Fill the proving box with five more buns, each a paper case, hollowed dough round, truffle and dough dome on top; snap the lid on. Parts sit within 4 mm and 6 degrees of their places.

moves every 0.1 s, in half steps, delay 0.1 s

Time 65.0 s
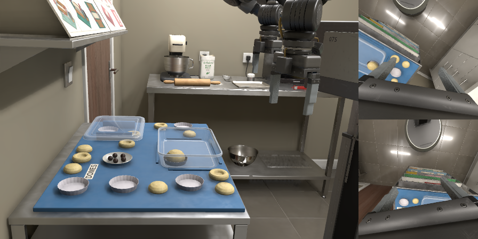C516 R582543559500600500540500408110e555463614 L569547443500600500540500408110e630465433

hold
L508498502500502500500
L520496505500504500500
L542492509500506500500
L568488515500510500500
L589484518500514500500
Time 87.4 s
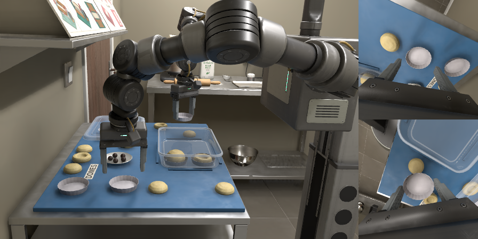C516 R506587555500600500429501430077e510495611 L467592442496598517402500480085e525503409

R473500385
R474502397 L502498501500502500500
R480506413
R487522445
R492538471
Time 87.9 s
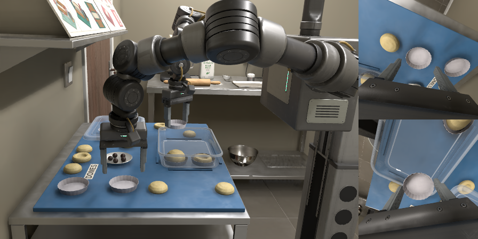C516 R499587529501600500429501430077e506497586 L467592442496598517402500481085e525503409

R497554492 L499500502
R500560500
R500552500
R500538500499498502510
R502520501500498500504
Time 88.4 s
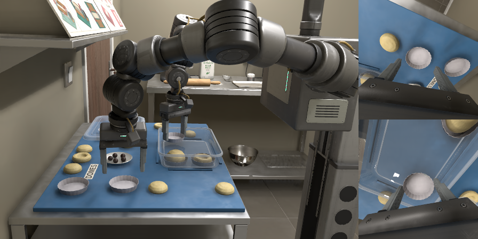C516 R498599525500600500429500430077e504505581 L466592442497598517402500481085e525503409

R501506503500500500500
hold
R500500500
hold
hold
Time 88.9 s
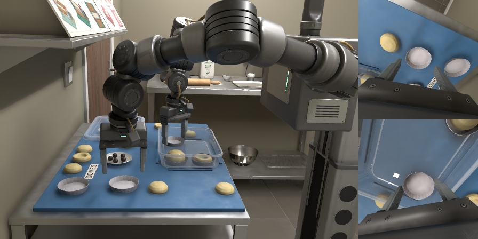C516 R498601526500600500429500429081e503507581 L467592442496598517402500481085e525503409

hold
hold
R500482500 L502524501
R498462499 L500548500500500500497
R492442489496504498500 L501556498
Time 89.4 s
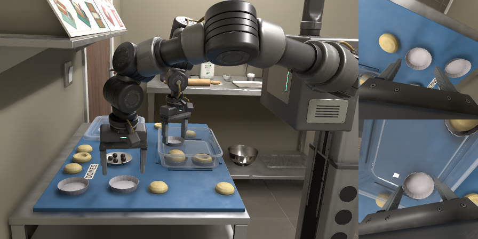C516 R498599525500600500429500429081e503507581 L467595442497598517402500481085e524503409

R484438479494510495497 L500540500
R471450464487520489500 L502522501500500500497
R460468454485526486500
R454486444481528484497 L499500502500500500497
R451496441478528485500
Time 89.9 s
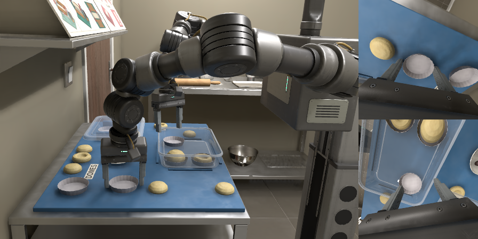C516 R492588518507599491420500440075e505501581 L467602442497598517402500481077e523509409

R449500440477530487497
R451498441477530489500
R449496440477530489497
R449498440476530491500
R447498439475530492497
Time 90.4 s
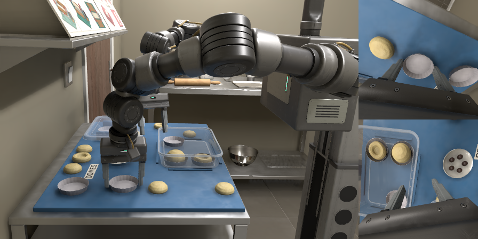C516 R480587504513595470408501461069e503509577 L467602442497598517402500481076e523509409

R446498441474530494500 L500498500
R445500440474530494497 L500484500
R446504441473530496500 L503466504
R445508440473530496497 L515446516500506500500
R445510440474530499500 L528436534500514500500
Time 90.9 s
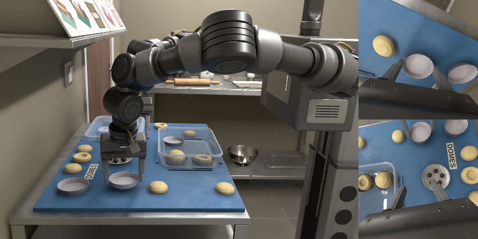C516 R467588489508585448401500485060e502518572 L467598442497598517402500481076e523507409

R447510444476530499497 L547442558500526500500
R452510448475528501500 L563454577500534500500e509456509
R461508461481522502497 L575470589500538500500e504462515
R474506476488514503500 L576480592500540500500
R486502487493506501497 L578490595500542500500
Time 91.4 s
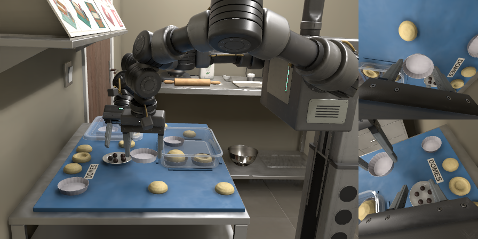C516 R455590477496575433400500506054e503529568 L480587458500598517400500505076e526497409

L577496593500542500500
R501498498500500500497 L577500593501540498500
L579500594501540498500
R500500500500500500497 L577500593501540498500e478488558
R500500500 L577500593500540500500e479484567
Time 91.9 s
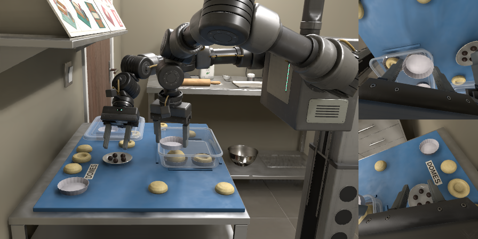C516 R454590476495573432400500508045e503530567 L499586481506599516408500538076e523494418

R500500500500500500497 L577498593500540500500
L576500592501540498500
R502498501500500500497 L568502580501536498500
R502500501 L556508567501530498500
R500500500500500500497 L538522545500520500500
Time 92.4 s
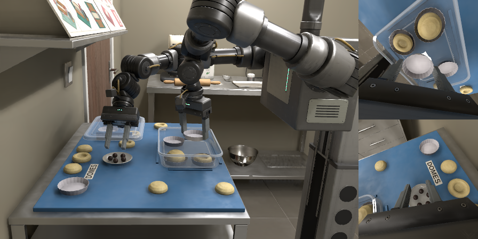C516 R454590476495573432400500508039e503530566 L517586502511599513424500565076e518491435

L519540525500510500500
R498500499500500500497 L505556507500504500500
L500560500e484544510
R500500500500500500497 L501552498e489534510
L502538501500500500505
